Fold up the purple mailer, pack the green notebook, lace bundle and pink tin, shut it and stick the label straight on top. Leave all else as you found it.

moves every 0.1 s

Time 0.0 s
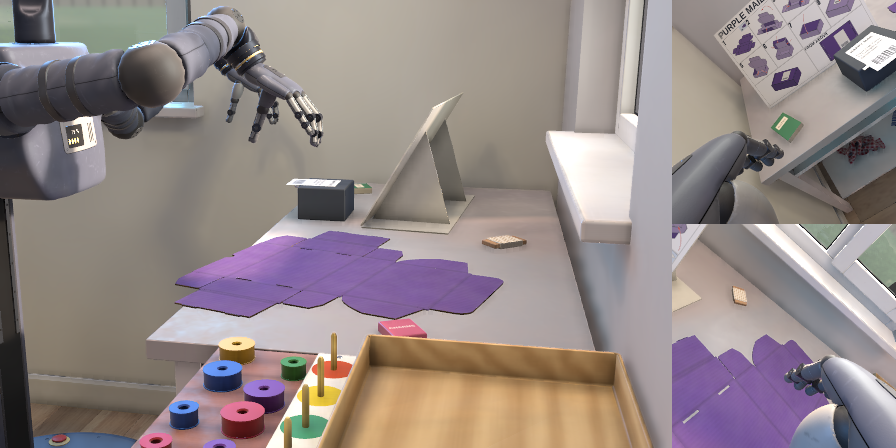C514 R477551630500600500598500482096t515488623i521606624m504606625r487607622l472604602e434519557 L444562800500600500402500518096t515512623i521394624m504394625r487393622l472396602e368560773

hold
R500497500 L500497500
R500490500e500491500 L500490500e500491500
R500482500e500482500 L500482500e500482500
R499477499e500478500 L500477499e500478500
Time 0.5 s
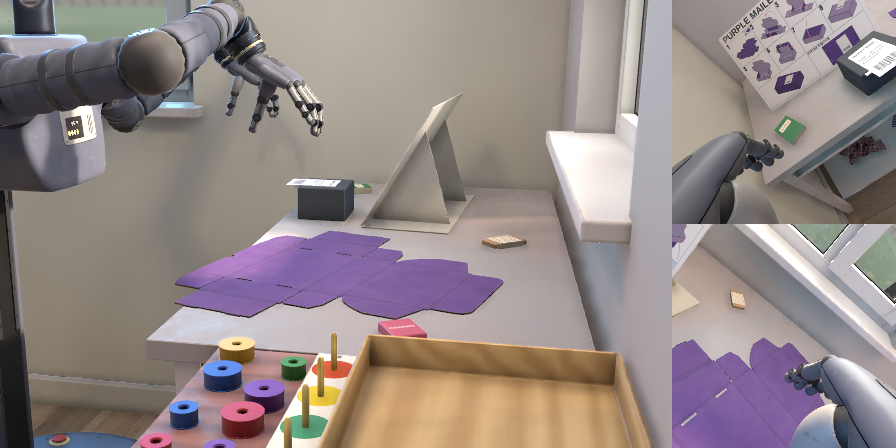C514 R477546630500600500598500482096t515488623i521606624m504606625r487607622l472604602e434515557 L444557800500600500402500518096t515512623i521394624m504394625r487393622l472396602e368556773

R499478499e500478500 L499477499e500479500
R500482500e500480500 L500481500e499480500
R500489500e500486500 L500488500e498486499
R500496500
L500500500
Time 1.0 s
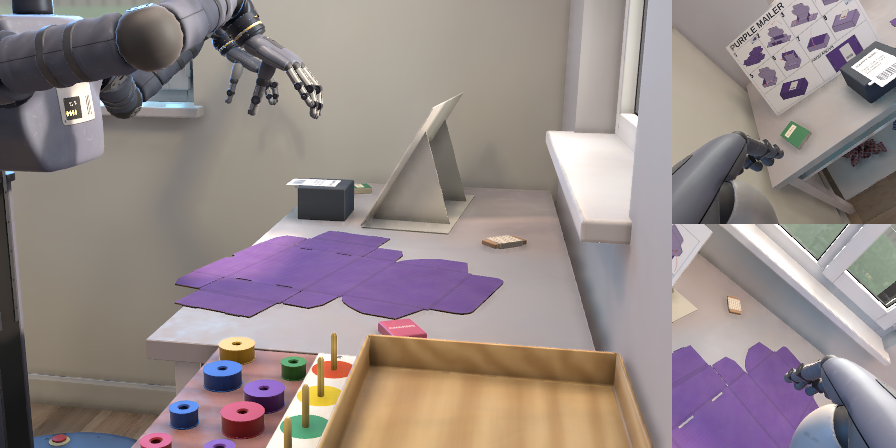C514 R477539630500600500598500482096t515488623i521606624m504606625r487607622l472604602e434506557 L444550800500600500402500518096t515512623i521394624m504394625r487393622l472396602e368548773

hold
hold
hold
B501500496
B504500484
B508500466
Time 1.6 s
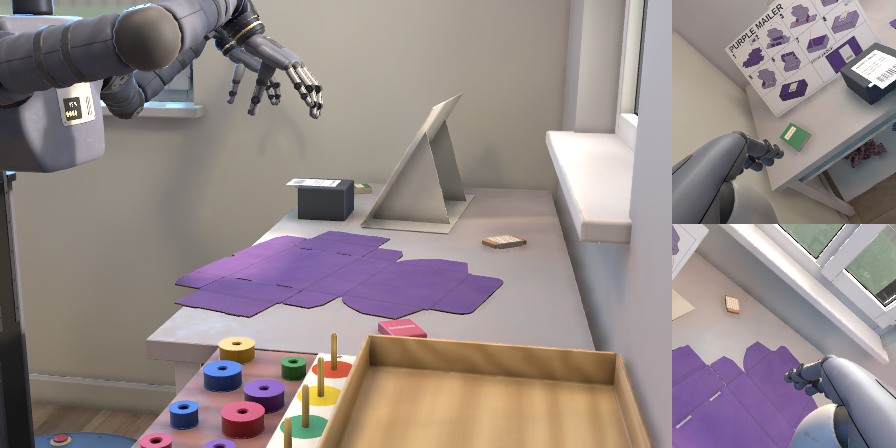C514 R477539628500600500598500480096t515488623i521606624m504606625r487607622l472604602e433506555 L447550798500600500402500520096t515512623i521394624m504394625r487393622l472396602e371548773

R502501497 L503499498 B511499450
R502501496 B513499441
L502499497 B513499440
B512499445
B510499456
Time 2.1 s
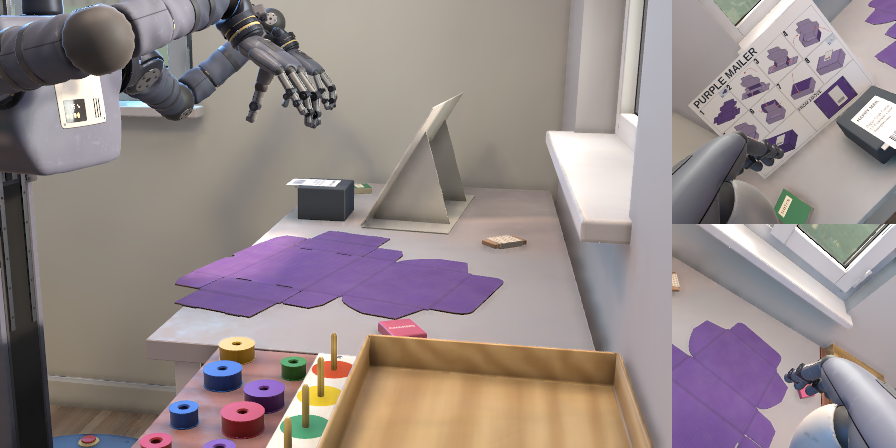C514 R478539599500600500592500460096t515488623i521606624m504606625r487607622l472604602e419506538 L485550772500600500408500540096t515512623i521394624m504394625r487393622l472396602e404548764

L498500501 B507500473
L498500502
R499499503 L497500503
hold
hold
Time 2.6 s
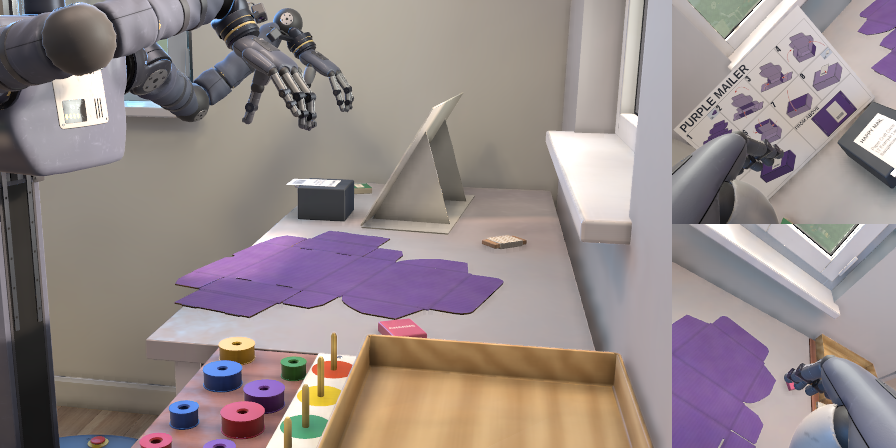C514 R477539594500600500590500456096t515488623i521606624m504606625r487607622l472604602e416506535 L492550766500600500410500544096t515512623i521394624m504394625r487393622l472396602e411548761

hold
hold
Lm500503500
Li498500500m500520498r500513502l500503502
Li496500500m500547483r501546492l502524507
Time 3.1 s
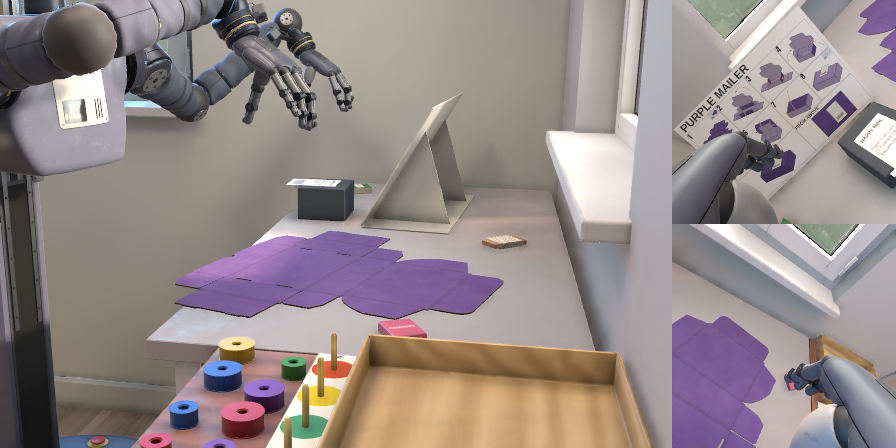C514 R477539594500600500590500456096t515488623i521606624m504606625r487607622l472604602e416506535 L492550766500600500410500544096t515512623i521394624m504400625r487396622l472396603e411548761

Li495500500m502555459r502561468l506556494
Lm503538454r502549450l507560465
Li498500500m502515468r502521458l504537454
Lr501504479l501508467
Ll500499486
